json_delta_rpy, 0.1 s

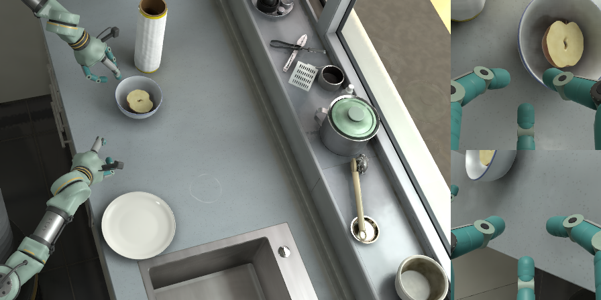R 362 350 84, -14 80 -58, 10 -57 -82, 45, tips 0 -31 147, 26 15 147, -26 15 147. L 258 585 101, 51 21 -83, 85 -23 47, 36, tips 0 27 147, 22 -13 146, -22 -13 146. Camera 827 -434 1738, -9 51 -86, 89 43 16

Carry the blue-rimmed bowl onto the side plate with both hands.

{"left": {"position": {"x": 2.1, "y": 1.1, "z": -3.8}, "grip": 0.22, "thumb": {"thumb_x": 0.0, "thumb_y": -4.2, "thumb_z": -1.7}, "index": {"index_x": -5.4, "index_y": 2.6, "index_z": -2.1}, "middle": {"middle_x": 5.3, "middle_y": 2.6, "middle_z": -2.1}}}
